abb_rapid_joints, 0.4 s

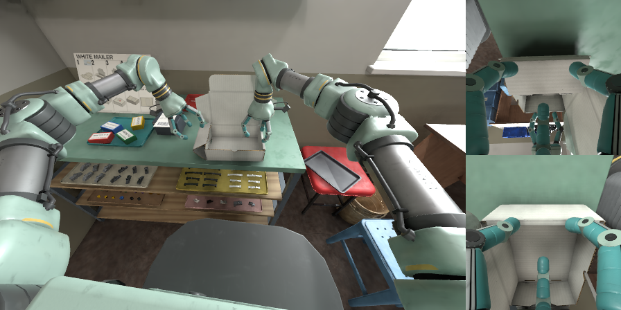R joints 96 4 -94 51 -120 112 35, 619 -33 86, -1 -1 -100, -91 42 0, 66, tips 0 -42 148, 35 20 148, -36 21 147. L joints 93 44 -86 76 -100 96 36, 591 235 112, 6 -42 -91, 83 52 -18, 73, tips 0 45 146, 39 -22 146, -38 -22 146. Torso joints 252. Base. Head 7 46. Camera 104 12 489, 69 8 -72, 12 -99 0
T_ROB_R: MoveAbsJ [96.1,4.2,-93.7,50.9,-120.2,112.2,34.8], vmax, fine, tool0;
T_ROB_R: g_MoveTo 66.5;
T_ROB_R: Set_thumb [0.0,-41.9,147.6];
T_ROB_R: Set_index [35.2,19.5,147.5];
T_ROB_R: Set_middle [-36.1,20.7,146.6];
T_ROB_L: MoveAbsJ [93.2,44.4,-85.8,75.9,-99.5,96.3,36.1], vmax, fine, tool0;
T_ROB_L: g_MoveTo 73.3;
T_ROB_L: Set_thumb [0.0,45.0,146.4];
T_ROB_L: Set_index [38.7,-21.9,146.4];
T_ROB_L: Set_middle [-38.5,-22.3,146.1];
Set_torso [252.5];
Set_base [0.0,0.0,0.0];
Set_head [6.7,46.1];

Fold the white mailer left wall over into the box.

T_ROB_R: MoveAbsJ [95.1,4.9,-93.1,51.9,-120.2,110.8,35.7], vmax, fine, tool0;
T_ROB_R: g_MoveTo 69.4;
T_ROB_R: Set_thumb [0.0,-41.9,146.6];
T_ROB_R: Set_index [38.2,22.5,149.6];
T_ROB_R: Set_middle [-36.2,20.8,145.8];
T_ROB_L: MoveAbsJ [75.9,49.4,-73.8,72.4,-82.3,83.7,26.1], vmax, fine, tool0;
T_ROB_L: g_MoveTo 74.6;
T_ROB_L: Set_thumb [0.0,45.7,146.4];
T_ROB_L: Set_index [39.7,-22.2,146.4];
T_ROB_L: Set_middle [-38.8,-22.6,146.1];
Set_base [-0.1,0.0,0.0];
